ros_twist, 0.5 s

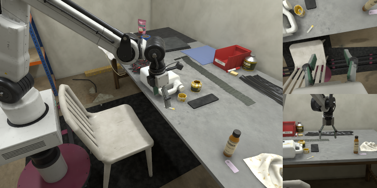R 618 -330 209, 16 0 -99, -1 -100 0, 92. Base. Camera 273 -856 713, 34 72 -60, 90 -44 -2

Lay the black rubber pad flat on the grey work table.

twist: {linear: {x: 0.220, y: 0.046, z: -0.088}, angular: {x: -0.01, y: -0.07, z: -0.02}}
gripper: {position: 0.092}
cmd_vel: {linear: {x: 0.000, y: 0.000}, angular: {z: 0.000}}
